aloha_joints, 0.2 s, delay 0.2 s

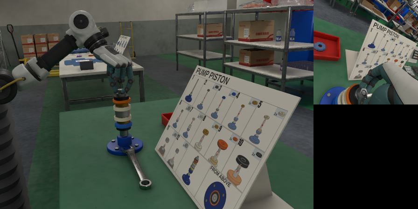R joints 19 -1 106 -25 -94 33, 485 -291 1002, 0 0 -100, 74 -67 0, 14, tips 13 31 125, 24 61 125, 6 59 124, -10 41 57, -22 41 52. Torso joints 444. Base. Camera 241 -1144 1209, 38 88 -29, 91 -40 -4
[0.326, -0.025, 1.843, -0.443, -1.649, 0.579, 0.14, 0.013, 0.031, 0.125, 0.024, 0.061, 0.125, 0.006, 0.059, 0.124, -0.010, 0.041, 0.057, -0.022, 0.041, 0.052, 0.444, 0.000, 0.000, 0.000]

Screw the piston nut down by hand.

[0.254, 0.268, 1.983, 0.252, -1.581, 0.092, 0.21, 0.014, 0.028, 0.125, 0.024, 0.064, 0.125, 0.006, 0.063, 0.124, -0.010, 0.041, 0.058, -0.021, 0.041, 0.052, 0.444, 0.000, 0.000, 0.000]
